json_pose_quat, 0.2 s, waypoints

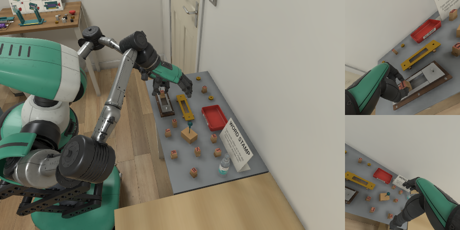R 568 -21 276, 0 0 -100, 100 0 0, 96, tips 15 -12 123, 21 106 124, 4 106 125, -13 107 122, -28 104 102. L 545 246 54, 0 0 -100, -99 -14 0, 7, tips 15 -31 124, 15 -61 125, 6 -45 62, -10 -43 56, -22 -42 51. Camera 520 -605 765, 6 69 -72, 99 -10 -1
{"right": {"position": [0.568, -0.021, 0.276], "rotation": [0.000, -0.707, -0.707, 0.000], "gripper": 0.096, "thumb": [0.015, -0.012, 0.123], "index": [0.021, 0.106, 0.124], "middle": [0.004, 0.106, 0.125], "ring": [-0.013, 0.107, 0.122], "little": [-0.028, 0.104, 0.102]}, "left": {"position": [0.545, 0.246, 0.054], "rotation": [0.001, -0.756, 0.655, -0.001], "gripper": 0.007, "thumb": [0.015, -0.031, 0.124], "index": [0.015, -0.061, 0.125], "middle": [0.006, -0.045, 0.062], "ring": [-0.010, -0.043, 0.056], "little": [-0.022, -0.042, 0.051]}}

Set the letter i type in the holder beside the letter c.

{"left": {"position": [0.545, 0.246, 0.048], "gripper": 0.000, "thumb": [0.017, -0.045, 0.120], "index": [0.017, -0.048, 0.121], "middle": [0.006, -0.045, 0.063], "ring": [-0.010, -0.044, 0.055]}}
